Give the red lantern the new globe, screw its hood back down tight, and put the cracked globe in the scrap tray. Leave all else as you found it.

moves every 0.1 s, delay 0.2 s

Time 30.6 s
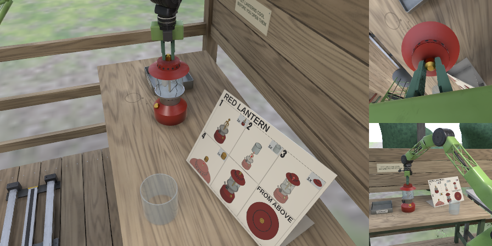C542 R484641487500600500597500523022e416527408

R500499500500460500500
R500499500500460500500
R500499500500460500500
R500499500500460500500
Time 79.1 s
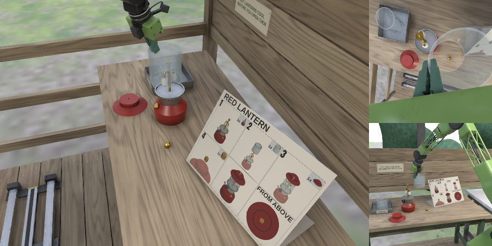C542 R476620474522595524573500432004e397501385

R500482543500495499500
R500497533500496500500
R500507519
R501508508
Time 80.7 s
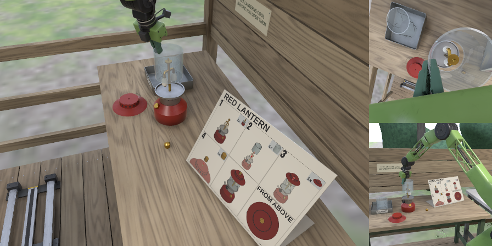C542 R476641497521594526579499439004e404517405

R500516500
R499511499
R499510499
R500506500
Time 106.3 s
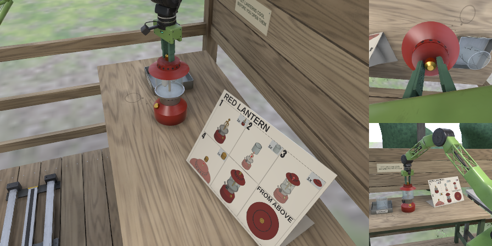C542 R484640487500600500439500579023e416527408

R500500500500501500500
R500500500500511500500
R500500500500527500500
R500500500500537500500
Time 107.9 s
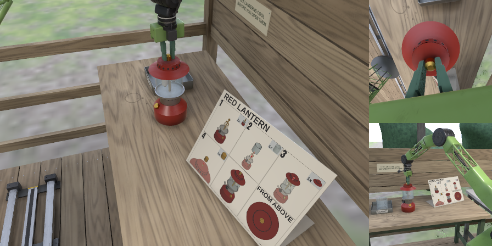C542 R484640487500600500595500531022e416527408

R500500500500540500500
R500500500500540500500
R500500500500540500500
R500500500500540500500
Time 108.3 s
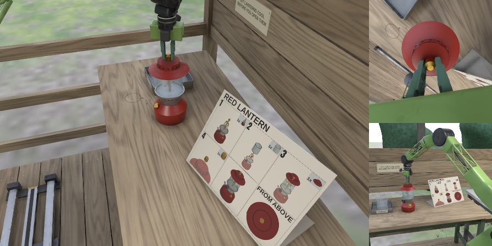C542 R484640487500600500595500470022e416527408

R500500500500540500500
R500500500500540500500
R500500500500540500500
R500500500500540500500
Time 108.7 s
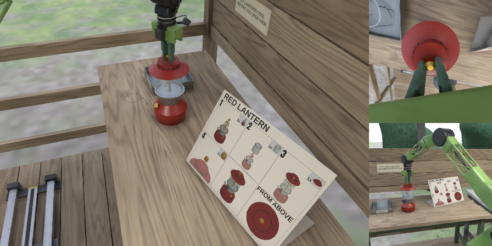C542 R484640487500600500566500425022e416527408

R500500500500540500500
R500500500500540500500
R500500500500540500500
R500500500500540500500
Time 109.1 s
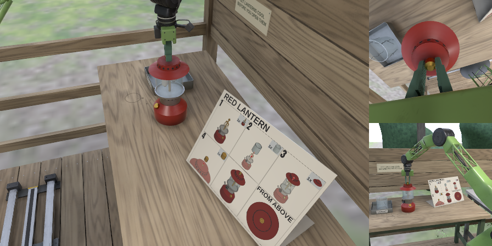C542 R484640487500600500503500400022e416527408

R500500500500540500500
R500500500500540500500
R500500500500540500500
R500500500500540500500
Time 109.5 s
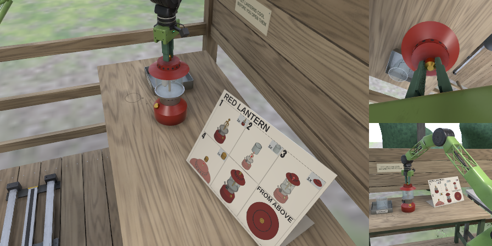C542 R484640487500600500444500417022e416527408

R500500500500540500500
R500500500500540500500
R500500500500540500500
R500500500500540500500
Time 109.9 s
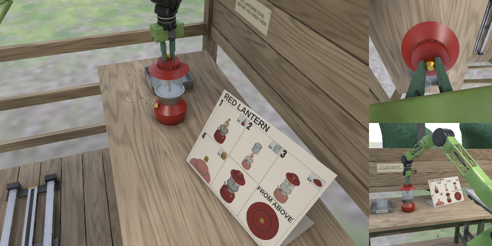C542 R484641487500600500406500465022e416527408

R500500500500540500500
R500500500500540500500
R500500500500539500500
R500500500500526500500
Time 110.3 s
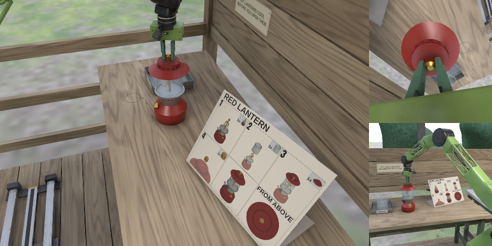C542 R484641487500600500404500526022e416527408

hold
R500500500500502500500
hold
hold
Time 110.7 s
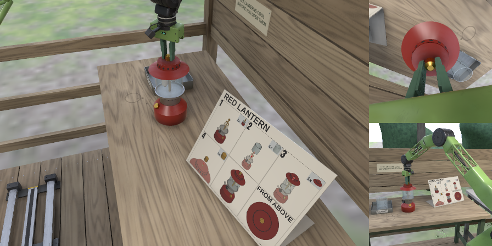C542 R484641487500600500412500548022e416527408

R500500500500500500510
R500500500500500500508
hold
hold
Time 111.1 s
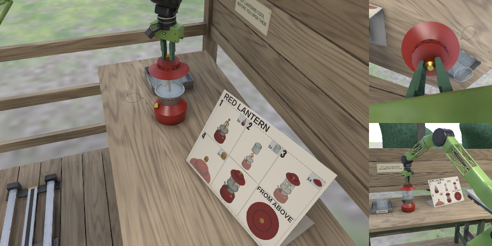C542 R484641487500600500412500548030e416527408

R500500500500498500500
R500500500500486500500
R500500500500470500500
R500500500500462500500
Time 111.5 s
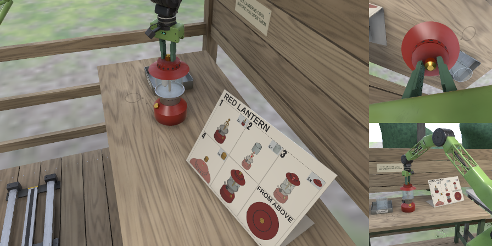C542 R484641487500600500408500540030e416527408

R500500500500460500500
R500500500500460500500
R500500500500460500500
R500500500500460500500
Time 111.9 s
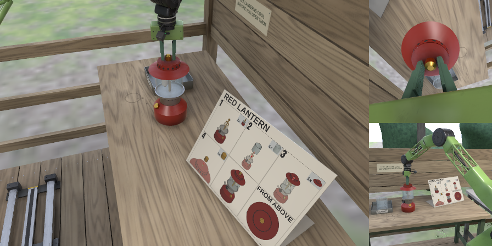C542 R484641487500600500402500481030e416527408

R500500500500460500500
R500500500500460500500
R500500500500460500500
R500500500500460501500
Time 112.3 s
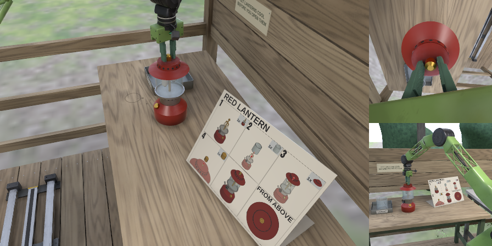C542 R484641487500600500432500427030e416527408

R500500500500460501500
R500501500500460500500
R500500500500460500500
R500500500500460500500
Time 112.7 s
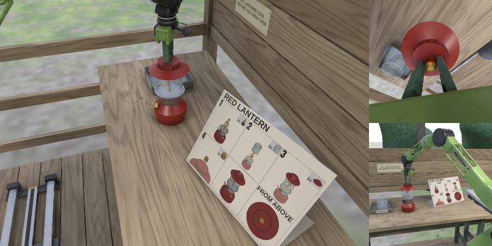C542 R484641487500600500487500401030e416527408

R500500500500460500500
R499500500500460500500
R500500500500460500500
R500500500500460500500
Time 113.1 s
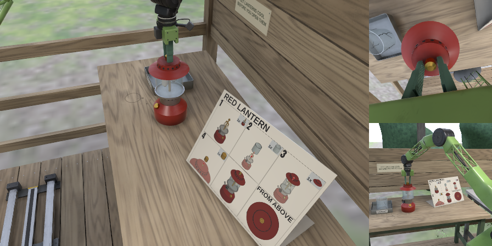C542 R484641487500600500547500412030e416527408

R500500500500461500500
R500500500500461500500
R500500500500460500500
R500500500500460500500
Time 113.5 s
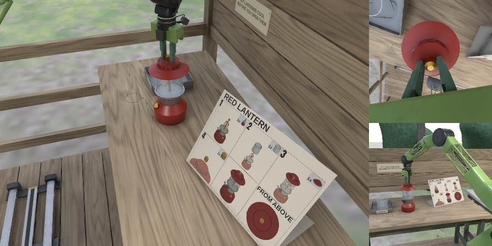C542 R484641487500600500589500455030e416527408

R500500500500460500500
R500500500500460500500
R500500500500460500500
R500500500500460500500
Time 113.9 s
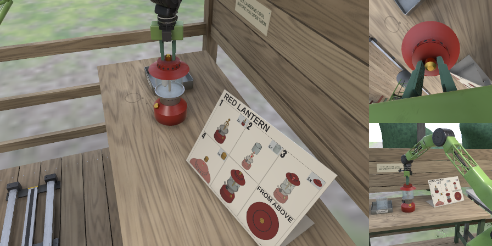C542 R484641487500600500599500515030e416527408

R500500500500460500500
R500500500500460500500
R500500500500460500500
R500500500500460500500
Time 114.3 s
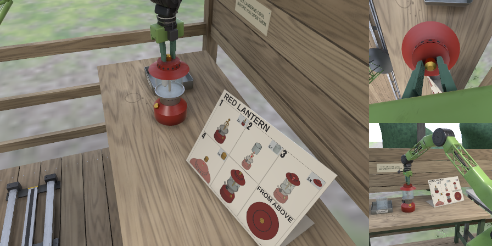C542 R484641487500600500571500570030e416527408

R500500500500460500500
R500500500500460500500
R500500500500460500500
R500500500500460500500
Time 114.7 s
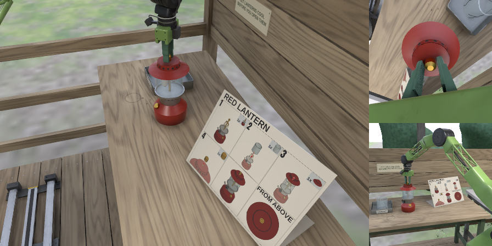C542 R484641487500600500517500599030e416527408

R500500500500461500500
R500500500500461500500
R500500500500463500500
R500500500500477500500
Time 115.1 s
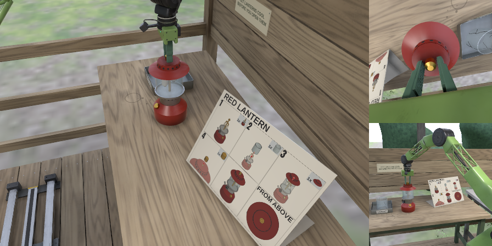C542 R484641487500600500457500590030e416527408

R500500500500492500500
hold
R500500500500501500470
hold
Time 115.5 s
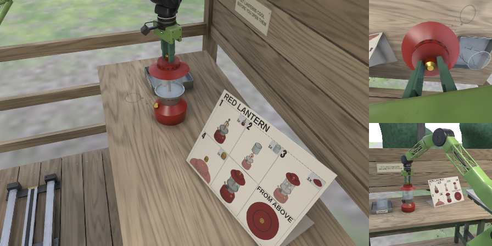C542 R484641487500600500439500579030e416527408

hold
hold
hold
hold
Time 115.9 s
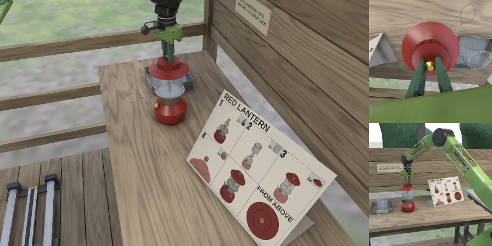C542 R484641487500600500440500580022e416527408

R500500500500502500500
R500500500500517500500
R500500500500533500500
R500500500500539500500
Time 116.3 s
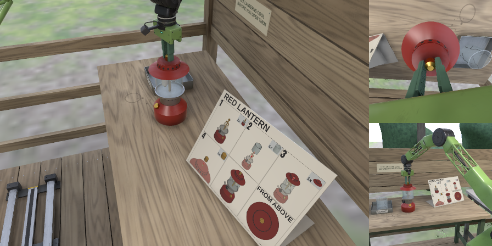C542 R484641487500600500444500583022e416527408

R500500500500540500500
R500500500500540500500
R500500500500540500500
R500500500500540500500
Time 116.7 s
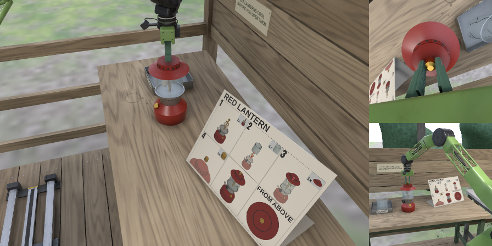C542 R484641487500600500508500600022e416527408

R500500500500540500500
R500500500500540500500
R500500500500540500500
R500500500500540500500
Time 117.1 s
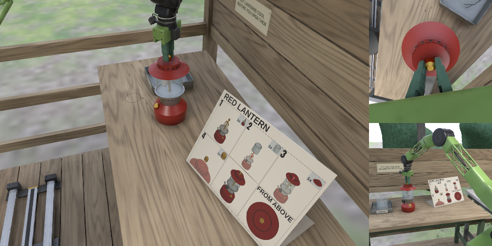C542 R484641487500600500564500576022e416527408

R500500500500540500500
R500500500500540500500
R500500500500540500500
R500500500500540500500
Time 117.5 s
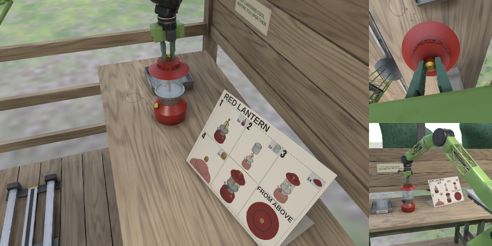C542 R484641487500600500597500525022e416527408

R500500500500540500500
R500500500500539500500
R500500500500539500500
R500500500500540500500
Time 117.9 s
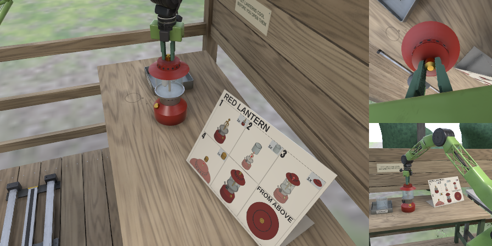C542 R484641487500600500593500464022e416527408

R500500500500540500500
R500500500500540500500
R500500500500540500500
R500500500500540500500
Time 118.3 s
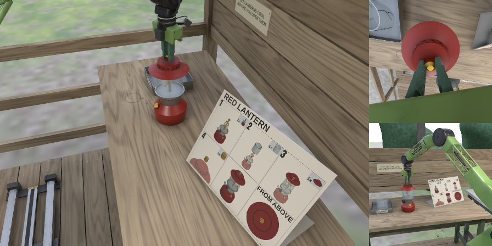C542 R484641487500600500555500417022e416527408

R500500500500540500500
R500500500500540500500
R500500500500540500500
R500500500500540500500
